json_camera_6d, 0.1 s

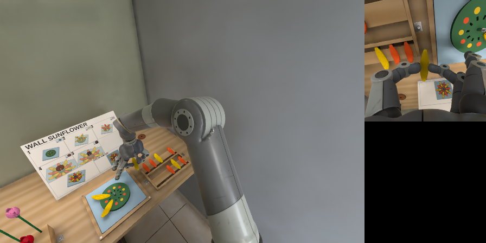R -253 230 817, -5 78 62, -85 29 -44, 14, tips 0 -21 157, 30 101 174, 0 16 160, -30 101 174. Base. Camera 751, 0 -80 -60
{"arm": {"position": [-0.253, 0.230, 0.817], "rotation": [0.523, 0.551, -0.650, -0.851, 0.290, -0.438], "gripper": 0.014, "thumb": [0.000, -0.021, 0.157], "index": [0.030, 0.101, 0.174], "middle": [0.000, 0.016, 0.160], "ring": [-0.030, 0.101, 0.174]}, "base": [0.000, 0.000, 0.000]}

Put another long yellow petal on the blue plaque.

{"arm": {"position": [-0.302, 0.256, 0.784], "rotation": [0.486, 0.579, -0.655, -0.872, 0.270, -0.408], "gripper": 0.014, "thumb": [0.000, -0.021, 0.157], "index": [0.030, 0.108, 0.169], "middle": [0.000, 0.017, 0.159], "ring": [-0.030, 0.109, 0.169]}, "base": [0.000, 0.000, 0.000]}
